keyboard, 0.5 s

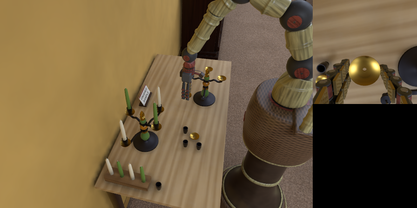R 139 986 1088, 0 100 -1, 41 1 91, 53. Base. Camera 1177, -4 70 71, 100 5 0

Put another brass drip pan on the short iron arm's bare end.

> d8 r37 w108 e4 x5
